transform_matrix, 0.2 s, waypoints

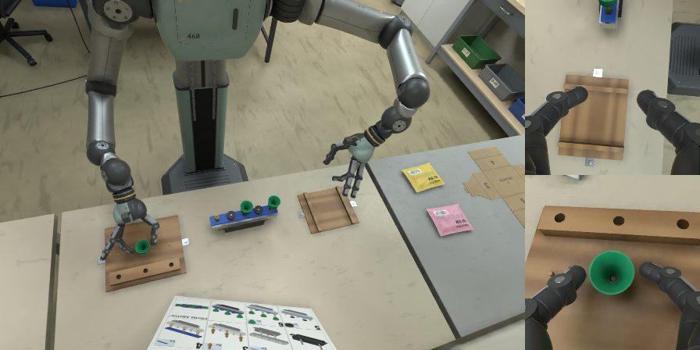R 565 -296 48, 74 12 -66, 16 -99 0, 49, tips 0 -34 145, 23 103 129, 0 33 146, -23 102 130. L 513 312 234, 6 -53 -85, -100 -2 -5, 46, tips 0 32 145, 23 -103 129, 0 -31 147, -23 -102 129. Base. Camera 910 -149 972, -47 27 -84, 27 95 15
right matrix: 0.648 0.162 0.744 0.565 0.103 -0.987 0.125 -0.296 0.755 -0.004 -0.656 0.048; gripper: 0.049; thumb: 0.000 -0.034 0.145; index: 0.023 0.103 0.129; middle: 0.000 0.033 0.146; ring: -0.023 0.102 0.130
left matrix: -0.008 -0.998 0.055 0.513 -0.848 -0.023 -0.530 0.312 0.531 -0.051 -0.846 0.234; gripper: 0.046; thumb: 0.000 0.032 0.145; index: 0.023 -0.103 0.129; middle: 0.000 -0.031 0.147; ring: -0.023 -0.102 0.129
base: 0.000 0.000 0.000

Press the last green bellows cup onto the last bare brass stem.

right matrix: 0.649 0.161 0.744 0.565 0.108 -0.987 0.119 -0.296 0.753 0.003 -0.658 0.045; gripper: 0.029; thumb: 0.000 -0.023 0.145; middle: 0.000 0.022 0.146; ring: -0.023 0.102 0.129
left matrix: -0.008 -0.998 0.056 0.513 -0.847 -0.023 -0.532 0.313 0.532 -0.051 -0.845 0.234; thumb: 0.000 0.033 0.145; index: 0.023 -0.102 0.129; middle: 0.000 -0.032 0.147
